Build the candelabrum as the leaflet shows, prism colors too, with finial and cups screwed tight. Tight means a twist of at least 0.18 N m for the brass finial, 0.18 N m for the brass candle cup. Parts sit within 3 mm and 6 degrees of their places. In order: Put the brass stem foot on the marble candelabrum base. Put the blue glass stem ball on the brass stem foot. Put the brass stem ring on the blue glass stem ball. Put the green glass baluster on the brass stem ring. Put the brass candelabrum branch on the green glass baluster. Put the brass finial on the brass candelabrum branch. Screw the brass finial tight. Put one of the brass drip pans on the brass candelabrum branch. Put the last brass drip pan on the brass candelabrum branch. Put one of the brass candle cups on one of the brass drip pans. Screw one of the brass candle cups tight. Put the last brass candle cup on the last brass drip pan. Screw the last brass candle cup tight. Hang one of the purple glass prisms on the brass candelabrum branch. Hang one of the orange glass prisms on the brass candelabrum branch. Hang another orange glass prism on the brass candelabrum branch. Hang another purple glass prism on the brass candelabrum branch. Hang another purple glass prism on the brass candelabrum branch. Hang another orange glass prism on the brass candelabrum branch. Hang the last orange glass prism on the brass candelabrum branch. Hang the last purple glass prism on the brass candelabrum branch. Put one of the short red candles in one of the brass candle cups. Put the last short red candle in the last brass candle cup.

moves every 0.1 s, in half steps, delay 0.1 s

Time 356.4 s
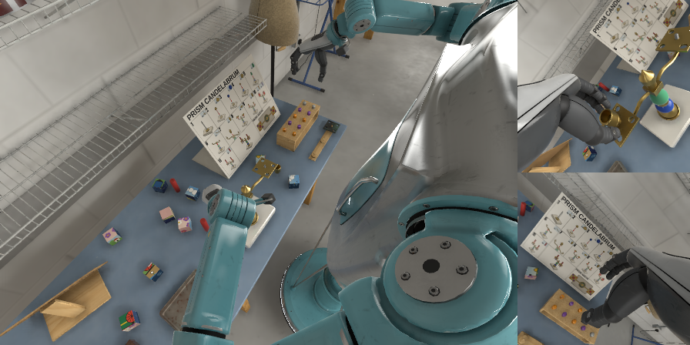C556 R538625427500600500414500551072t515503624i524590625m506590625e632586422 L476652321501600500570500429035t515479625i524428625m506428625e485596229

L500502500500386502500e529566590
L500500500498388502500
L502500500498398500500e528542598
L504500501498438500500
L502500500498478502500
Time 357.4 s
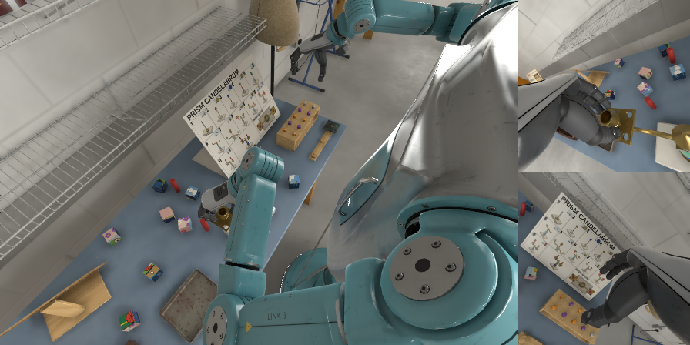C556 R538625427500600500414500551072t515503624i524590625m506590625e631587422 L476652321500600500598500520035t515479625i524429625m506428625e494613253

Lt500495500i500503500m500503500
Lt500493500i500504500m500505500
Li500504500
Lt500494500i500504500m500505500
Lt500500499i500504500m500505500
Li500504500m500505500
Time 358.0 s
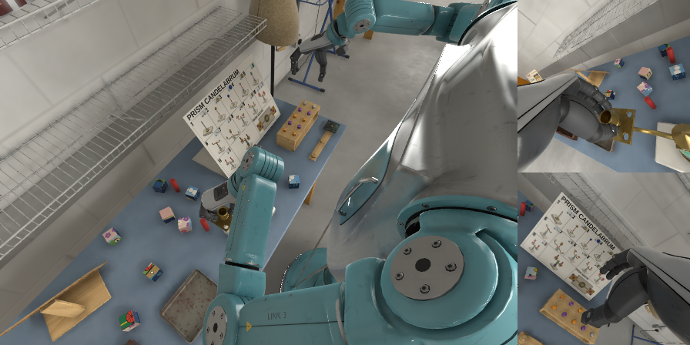C556 R538625427500600500414500551072t515503624i524590625m506590625e631587422 L476652321500600500598500519025t515473625i524433625m506433625e494613253

Li500504500m500505500
Li500505500m500499500
Lt500497500i500500499m500501500
Lt501492499i500501499m500502499
L500500500500510500500i499501499m500504498
L500500500500550500500t501494499m500503499
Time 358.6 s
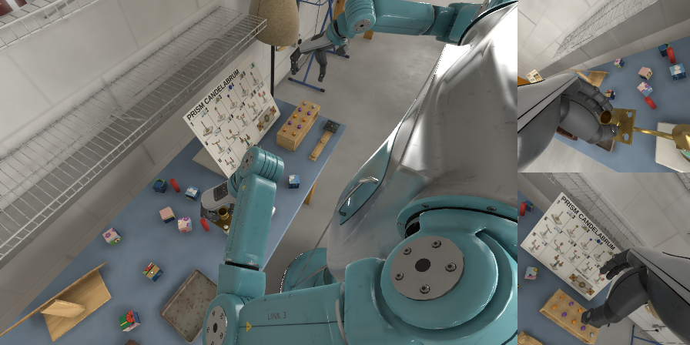C556 R538625427500600500414500551072t515503624i524590625m506590625e631587422 L476652321500600500598500519021t515473624i524436625m506437626e494613253

L498500500500590500500t500494499i499503500m500503499
L500500500500608500500
L500500498500612500500t500492498i500503499m500503499e463430407
L500500498500614498500t500491498i500504499
L500500498500612498500m500504498
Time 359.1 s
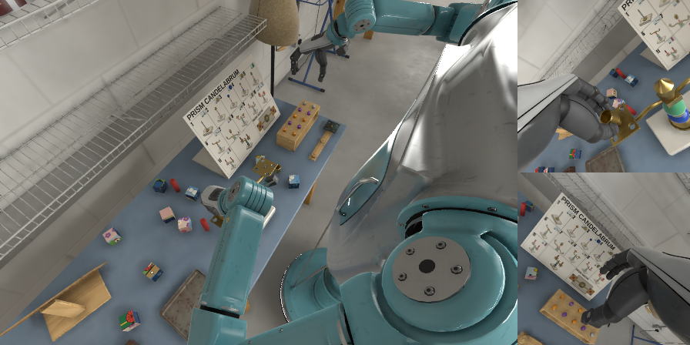C556 R538625427500600500414500551072t515503624i524590625m506590625e632587422 L476652321499600499580500440020t516472624i524436625m506437625e487602235

L500500498500606498500
L500500498500598498500t499492498e466428486
L500500498500590498500
L498500498500582498500
L498500498500578498500
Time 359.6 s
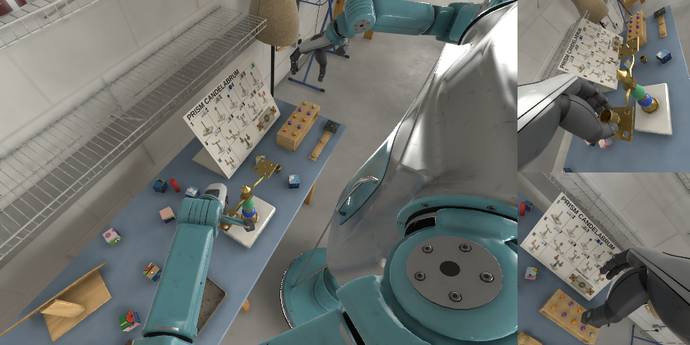C556 R538625428500600500414500551072t515503624i524590625m506590625e631586422 L476652321500600499503499400020t516471624i524436625m506436625e479584227

L498500498500580500500
L498500498500584500500
L498500500500590498500
L498500500500600498500i499506498m500506498
L498500498500610500500
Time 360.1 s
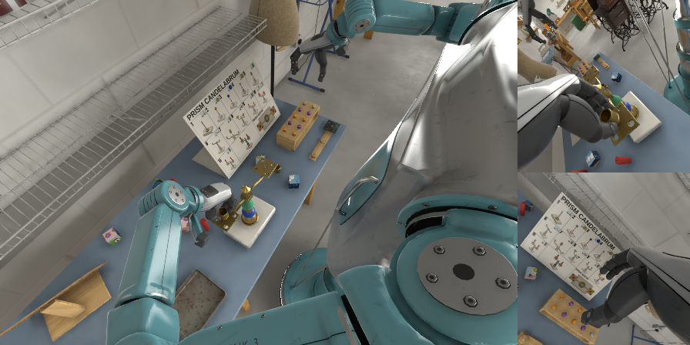C556 R538625427500600500414500551072t515503624i524590625m506590625e631587422 L475652321500600500434500425020t516471624i524435626m506436625e474582238

L500500498498612500500e490498606
L500500500498612500500
L498500500500612500500
L498500498500612500500e508484599
L498500498498612502500
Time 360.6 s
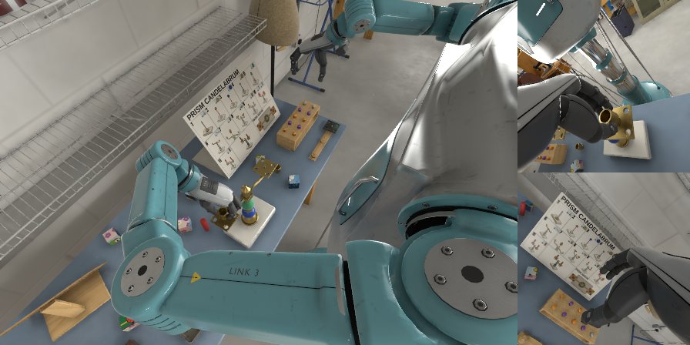C556 R538625427500600500414500551072t515503624i524590625m506590625e631587422 L476652321501600501401500517020t515471624i524436625m506436625e473583263

L498500500498612502500
L498500500500612502500e511482557
L498500500500612500500
L498500500500612500500e503474529
L498500500500598500500e498462522
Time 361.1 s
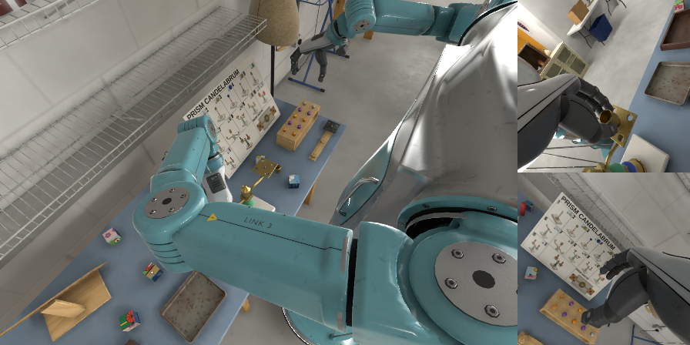C556 R538625427500600500414500551072t515503624i524590625m506590625e631587422 L476652321500600500463500593020t514472624i524437625m506436625e475578281

L498500500500558500500
L498500500500520500500
hold
hold
L500500500500500500500
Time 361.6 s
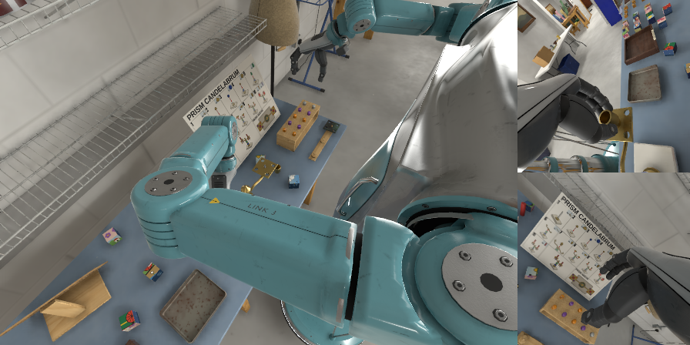C556 R538625427500600500414500551072t515503624i524590625m506590625e631587422 L476652321500600500499500600020t514472624i524437625m506437625e475573284

hold
hold
hold
L498500500502492500500t502493499i499502500m500503499
L498500500502478500500t501498500i500501500m500501500
L498500500502442500500t500501500i500499500m500499500
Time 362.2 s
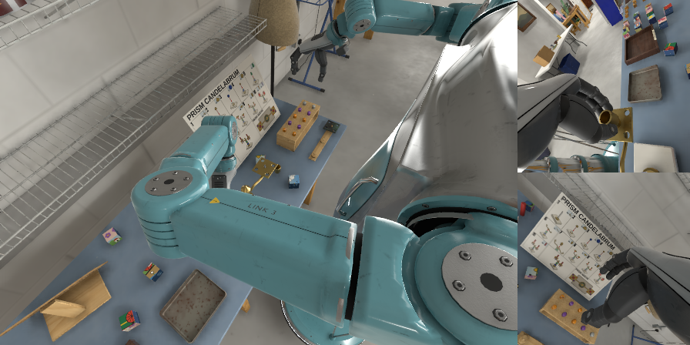C556 R538625427500600500414500551072t515503624i524590625m506590625e631587422 L476652321500600500496500600020t514472624i524437625m506437625e475573284

L500500500502408500500t500501500i500499500m500499500
L502500500500392500500t500502500i500497500m500499500e494518473
L502502500500388498500t500503500i500497500m500499499
L502502502502388498500t500505500i500494500m500494499
L500500500502388500500t501504500i500494500m500493499e483510430
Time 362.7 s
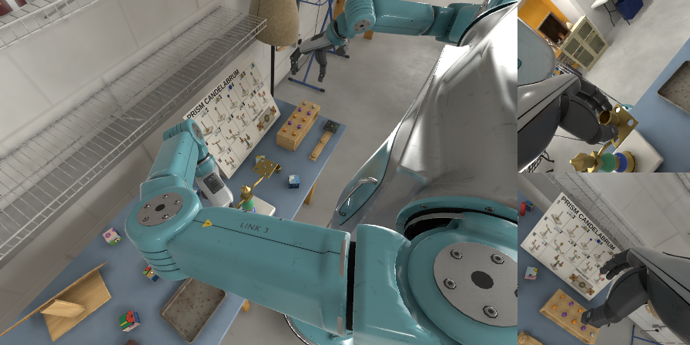C556 R538625427500600500414500551072t515503624i524590625m506590625e631587422 L476652321500600500423500563026t514475624i524434625m506434625e474577279

L500500500500390500500
L500500500500390500500m500498500
L500500500502388498500t501500500e491504395
L500498500502388500500
L502500498502390500500e502490395
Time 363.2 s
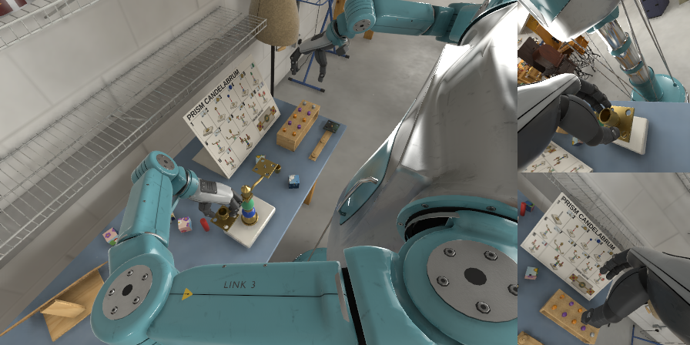C556 R538625427500600500414500551072t515503624i524590625m506590625e632587422 L475652321499600499405499468035t515478624i524429625m506428625e471580257

L502500498502392500500
L502500500502404500500
L502498500504418501500
L502500500502426500500
L502500500502430498500
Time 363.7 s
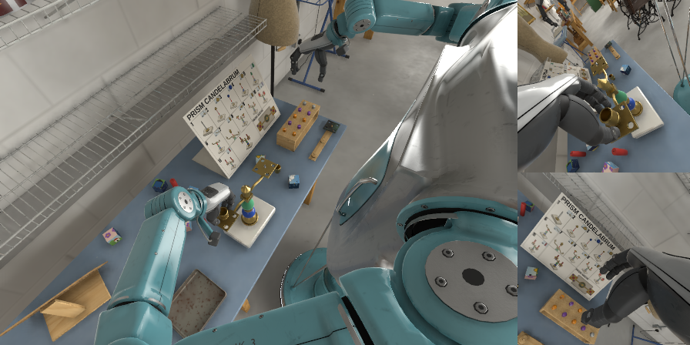C556 R538625427500600500414500551072t515503624i524590625m506590625e631587422 L475652321499600499463499407035t515478624i524429625m506428625e473576236

L504498501502432498500
L504500501502432498500
L502500500500426500500
L500500500500416502500
L498498502502404502500
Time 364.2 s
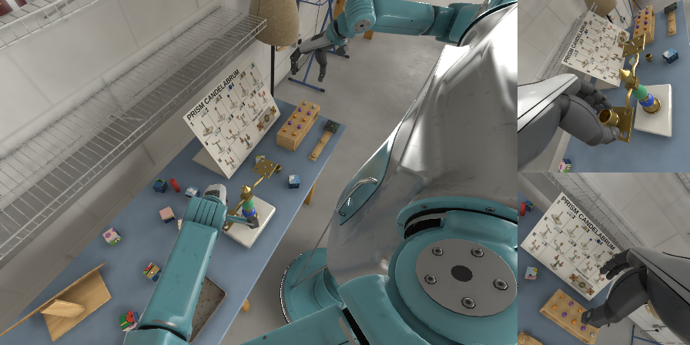C556 R538625427500600500414500551072t515503624i524590625m506590625e631587422 L476652320501600499526499404035t515478624i524429625m506428625e476580229

L498498502502396502500
L498500502500390502500
L498500502500388502500e520566576
L500500500500388502500
L500500500498388502500
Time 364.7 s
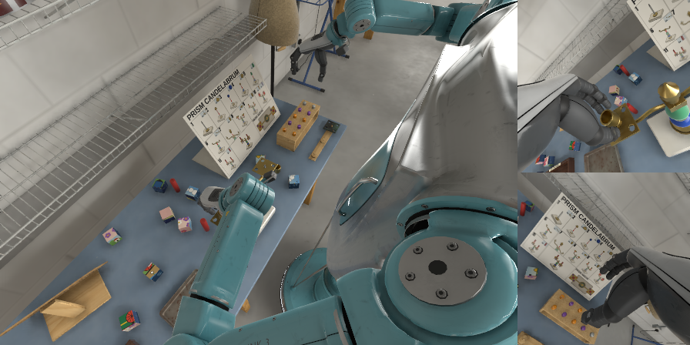C556 R538625427500600500414500551072t515503624i524590625m506590625e631587422 L475652321500600501594500466035t515478624i524429625m506428625e482597238

L502502498498404500500e530550586
L504502501498446500500
L502502500
hold
L500500498498500500500
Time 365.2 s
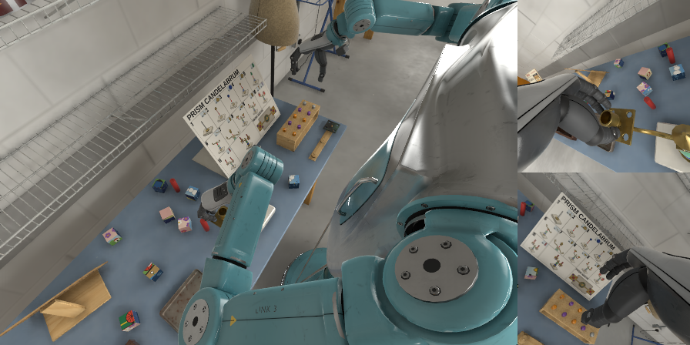C556 R538625427500600500414500551072t515503624i524590625m506590625e631587422 L476652321500600501598500519035t515478624i524429625m506428625e487607254

hold
Lt500498500i500501500m500501500
Lt500495500i500504500m500504500
hold
Lt500496500i500504500m501504500
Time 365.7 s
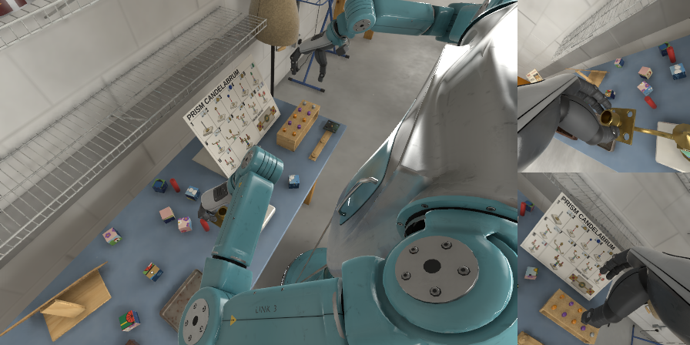C556 R538625427500600500414500551072t515503624i524590625m506590625e631587422 L476652321500600500598500519030t515475624i524431625m506430625e487607254

Lt500496500i500504500m501504500
Lt500501500i500504500m500504500
Li500504500m500504500
Li500504500m500504500
Li499500500m500504500
Li500499500m500504500
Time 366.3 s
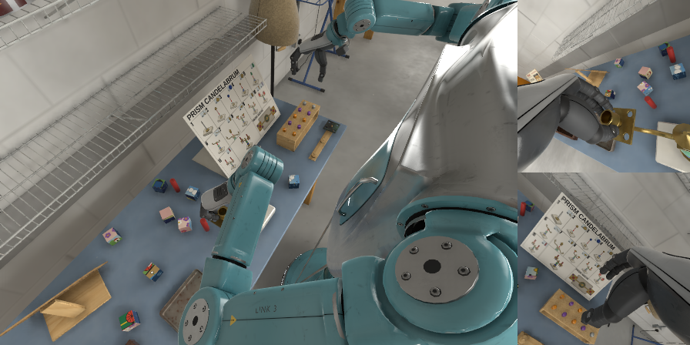C556 R538625427500600500414500551072t515503624i524590625m506590625e631587422 L475652321500600500598500519023t515475624i524437625m507437625e487607254

Lt500498500i500501500m499500500
Lt500494499i500504499m500501499
L502500500500504500500t501493499m500502499
L500500502500536500500t500495499m500502499
L500500502500580500500t500495499
L500500500500606500500t500494499i499504499m500503499e466442411
L500500500500612500500t501493498
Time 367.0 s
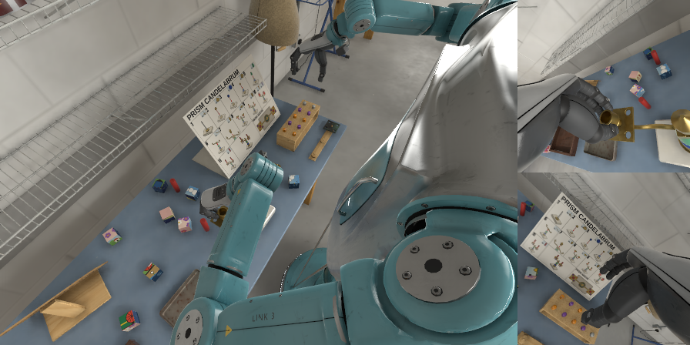C556 R538625427500600500414500551072t515503624i524590625m506590625e631587422 L475652321500600499600500492021t515473624i524437625m506438625e485603247

L500500500500612498500t500492498i499505499m500504499
L500500498500612498500t500491498e481428432
L500502498502606498500m500504498
L500502498500596498500i499506498
L500500498500588498500m500505498e473436504
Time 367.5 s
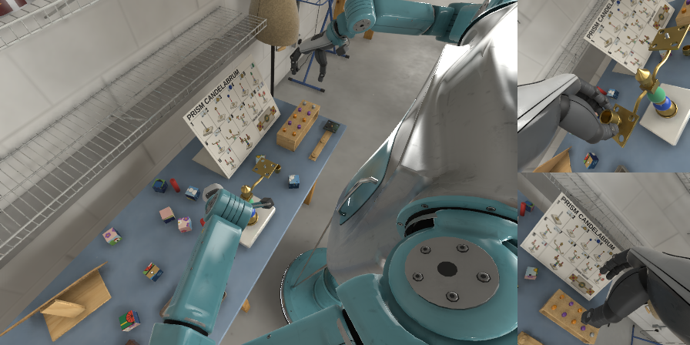C556 R538625427500600500414500551072t515503624i524590625m506590625e632587422 L476652321499600499547500412020t516472624i524437626m506438625e479586229

L500500498500576498500
L498500498500566498500
L498500498500564498500
L498502498498566500500
L498500500498570500500e497520530
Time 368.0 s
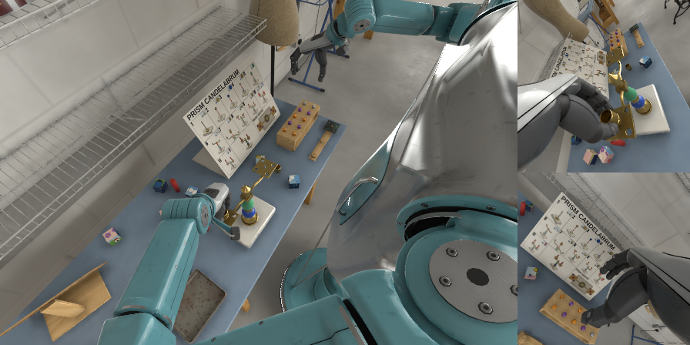C556 R538625428500600500414500551072t515503624i524590625m506590625e631587422 L476652321500600500481500402020t515472624i524437625m506437625e473573233

L498500500500574500500
L498500498500584498500
L500500498498600498500
L500502498498610500500
L500500498498614500500
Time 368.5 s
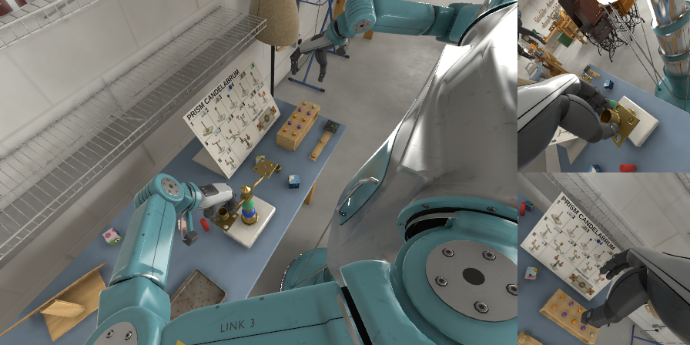C556 R538625427500600500414500551072t515503624i524590625m506590625e631587422 L476652321500600500420500440020t516472624i524436625m506437625e471579245

L498500500498614500500e504496608
L498500500498612500500
L498500500500612500500e513484593
L498500498500612502500
L498500500500612502500e515480567
